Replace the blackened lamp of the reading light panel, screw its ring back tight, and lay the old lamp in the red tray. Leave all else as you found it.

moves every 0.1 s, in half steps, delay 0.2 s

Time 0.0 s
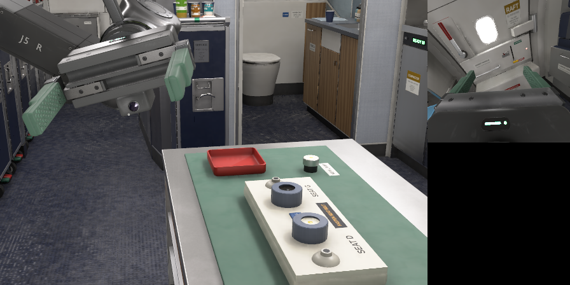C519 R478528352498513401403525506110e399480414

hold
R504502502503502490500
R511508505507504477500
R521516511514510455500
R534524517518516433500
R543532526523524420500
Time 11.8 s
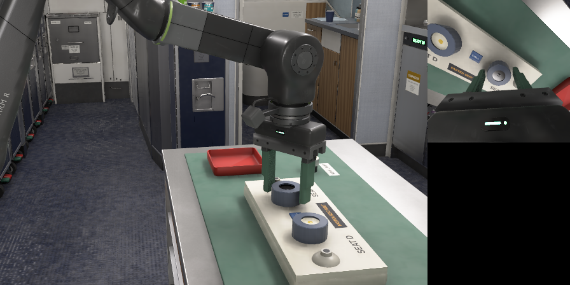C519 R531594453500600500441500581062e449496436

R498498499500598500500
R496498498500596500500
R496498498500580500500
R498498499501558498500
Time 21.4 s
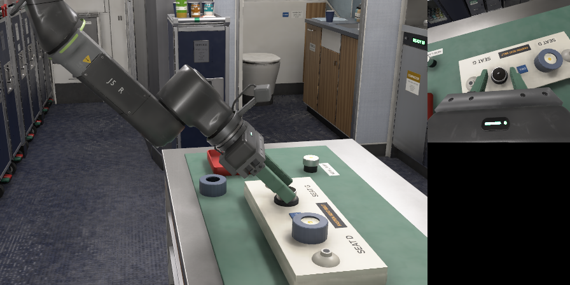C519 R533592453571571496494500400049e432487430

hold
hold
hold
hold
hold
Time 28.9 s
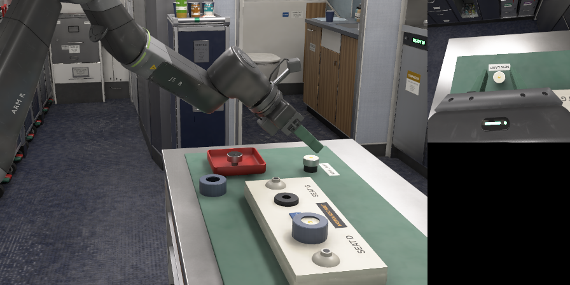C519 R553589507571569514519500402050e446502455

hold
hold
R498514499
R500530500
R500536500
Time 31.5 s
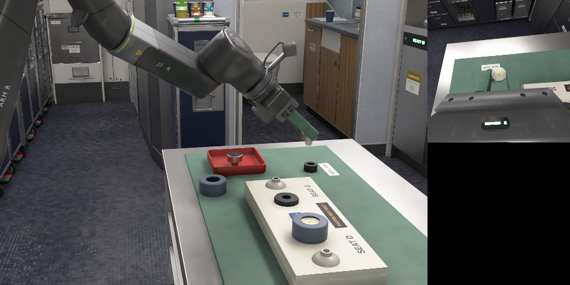C519 R549580495572568510514500401030e440496449

R464498399500514500500
R463498401500514500500
R464500403500514500500
R465508409500512500500
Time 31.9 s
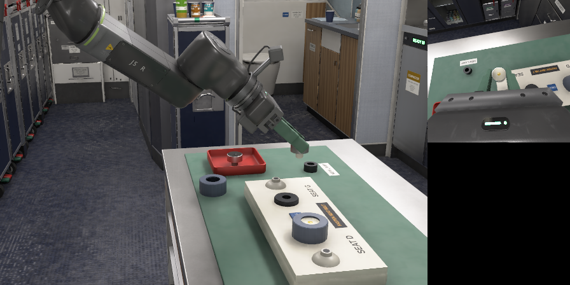C519 R539579471573568502502500400030e430488435

R471516420500512500500
R480526445
R490532470500504500500
R495522488
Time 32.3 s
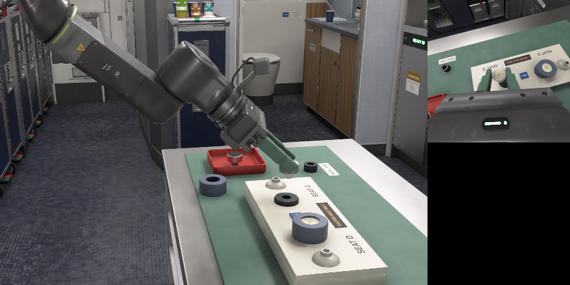C519 R533583454573568496494500400030e426485428

hold
hold
R500498500
hold
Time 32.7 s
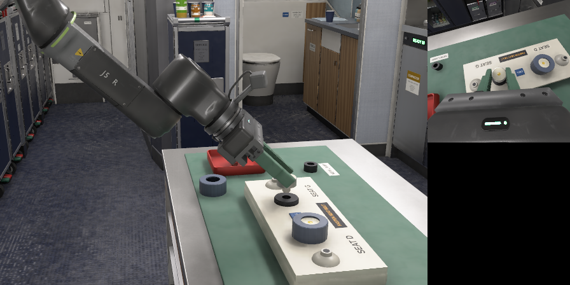C519 R533586453573568495494500400030e428486428

hold
hold
R498508499
R500518500
R500520500
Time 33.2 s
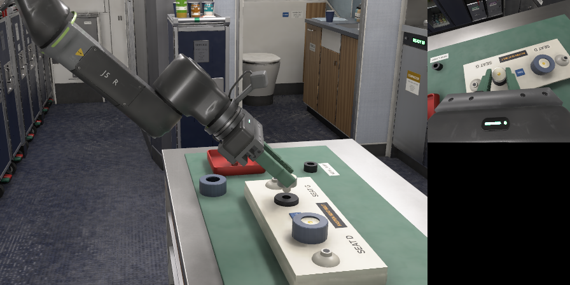C519 R533586453573568495494500400030e428486428

R498518499
R498516499
R498514499
R498508499
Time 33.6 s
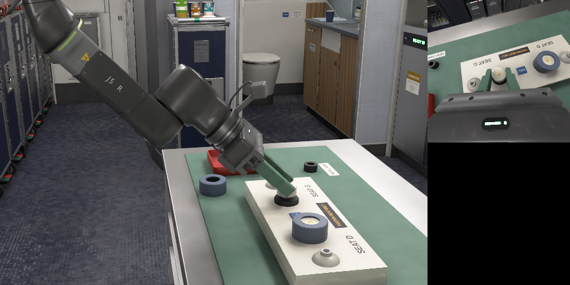C519 R533591453573568495494500400030e432487429

hold
hold
R498504499499500502512
hold
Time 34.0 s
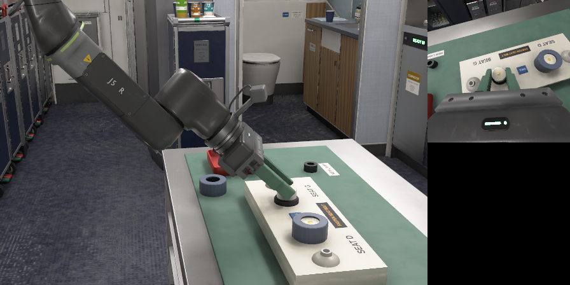C519 R533591453574568495494500400030e432487429

hold
hold
R499490497
R499472497
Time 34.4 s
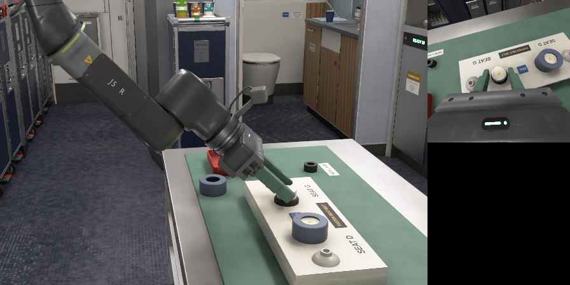C519 R533592453573568495494500400042e433488429

R498468499
hold
hold
hold
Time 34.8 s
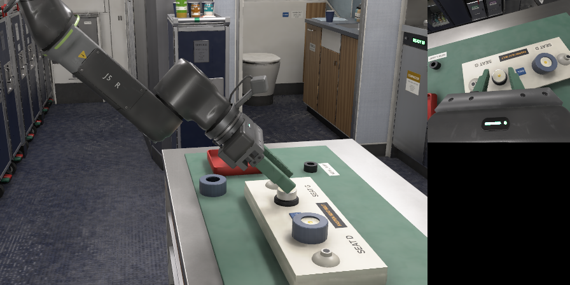C519 R533587453573568495494500400042e429486429

R498498499500500500472
hold
hold
hold
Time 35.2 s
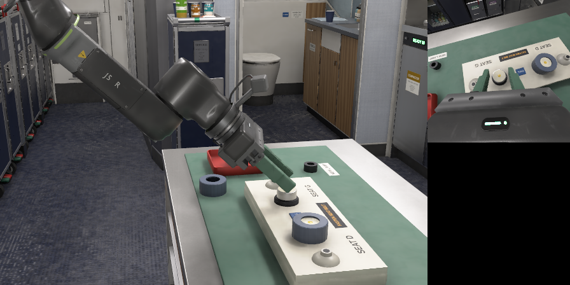C519 R533587453573568495494500400032e429486429

hold
hold
R501504498
R501512498
R498518499
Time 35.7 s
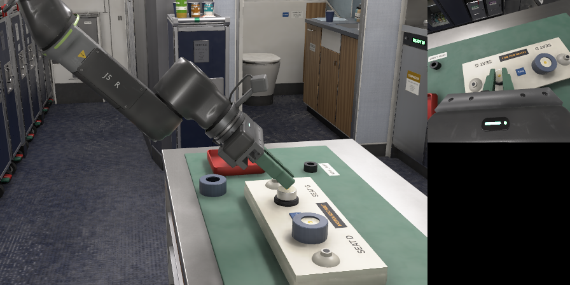C519 R533588453573568495494500400014e429486429

R498520499
R498530499
R498538499
R499540497
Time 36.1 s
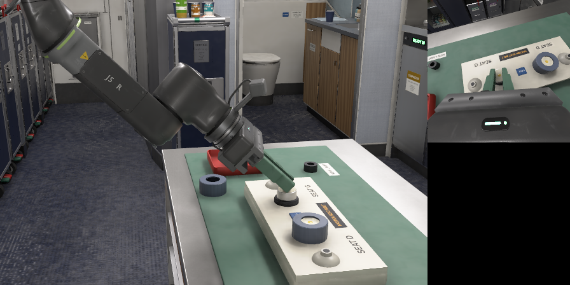C519 R533589453574567495494500400014e431487429

hold
R501542498
hold
hold
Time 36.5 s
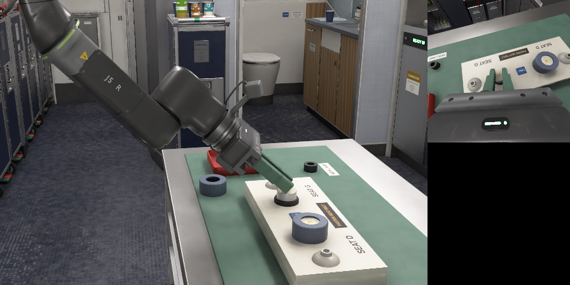C519 R533589453576565495494500400014e432487428

R503520499
R503498499499500511503
R498468504499498511500
R487440509498494513509
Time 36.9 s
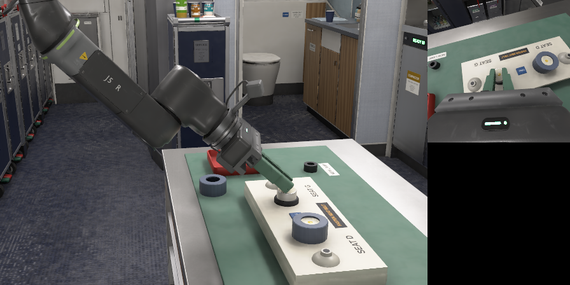C519 R533589453574567495494499400014e430487429

R471452517496490516500
R465480525495486522514
R463496529493484528500
R460502531494482530507
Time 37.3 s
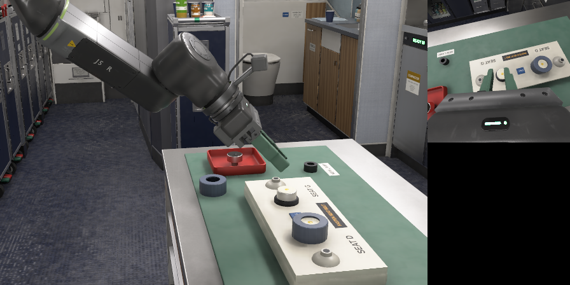C519 R528580457565576499501497400030e421484428

R457504532494482530500
R459504533495482529507
R459502533495480529500
R460502531494480530507
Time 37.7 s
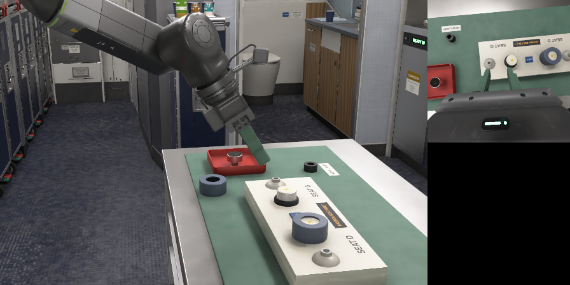C519 R520580464547588502516494401044e419484429

R460502531494482530500
R459502533493482528507
R460504531493482528500
R461506529495482529507
